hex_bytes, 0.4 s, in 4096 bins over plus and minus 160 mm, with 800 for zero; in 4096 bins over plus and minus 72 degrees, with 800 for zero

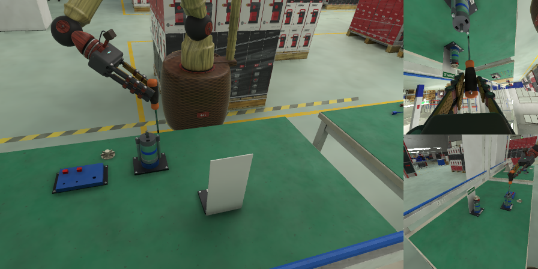R -148 367 711, 82 54 -18, 24 -5 97, 32. Base. Camera 677, 3 60 80, 100 -4 0

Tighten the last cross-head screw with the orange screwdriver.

8837F5849800800800D7F800800800
